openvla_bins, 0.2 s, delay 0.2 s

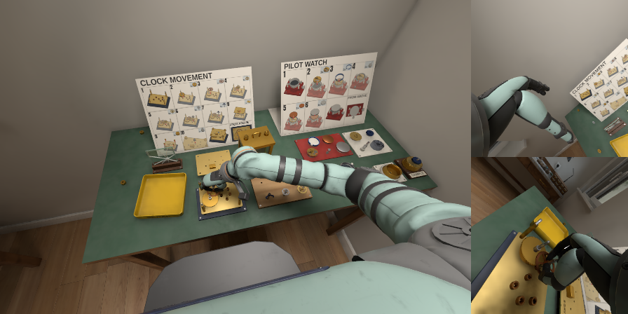R -78 113 651, -7 54 84, -100 -8 -3, 1, tips 15 28 90, 16 45 92, 6 38 52. L -300 -283 306, 0 58 81, 21 80 -57, 81, tips 13 10 103, 18 -89 104, 3 -90 105. Base. Head -12 53. Camera 651, 0 -58 -81

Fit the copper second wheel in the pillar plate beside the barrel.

128 128 128 128 128 128 8 128 125 129 127 131 130 128 128 128 128 128 128 128 128 128 255 128 128 128 128 128 128 128 128 128 128 128 128 128 128
